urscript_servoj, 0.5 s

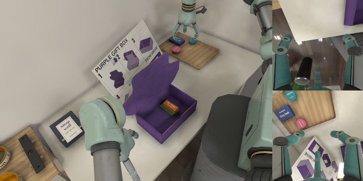R joints 134 63 -122 98 -112 116 64, 451 -420 189, 4 -2 -100, -31 95 -4, 81, tips 0 -49 147, 42 24 147, -42 24 147. L joints 130 53 -105 108 -105 123 -79, 418 285 237, 0 0 -100, 0 -100 0, 142, tips 0 82 147, 71 -41 147, -71 -41 147. Torso joints 262. Base. Camera 225 422 798, 38 -53 -76, -89 -45 -13
servoj([2.3414, 1.1007, -2.1209, 1.7147, -1.9500, 2.0285, 1.1147]) # right
rq_move(109) # right
set_thumb([0.000, -0.049, 0.147]) # right
set_index([0.042, 0.024, 0.147]) # right
set_middle([-0.042, 0.024, 0.147]) # right
servoj([2.2665, 0.9225, -1.8390, 1.8818, -1.8337, 2.1429, -1.3719]) # left
rq_move(0) # left
set_thumb([0.000, 0.082, 0.147]) # left
set_index([0.071, -0.041, 0.147]) # left
set_middle([-0.071, -0.041, 0.147]) # left
set_torso([0.262])
set_base([0.000, 0.000, 0.0000])

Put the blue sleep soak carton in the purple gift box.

servoj([2.0910, 0.8860, -2.1198, 1.1152, -1.8733, 1.8545, 0.9115]) # right
set_thumb([0.000, -0.048, 0.147]) # right
set_middle([-0.043, 0.024, 0.147]) # right
servoj([2.2682, 0.9230, -1.8385, 1.8828, -1.8329, 2.1443, -1.3719]) # left
set_base([0.000, 0.000, 0.0006])
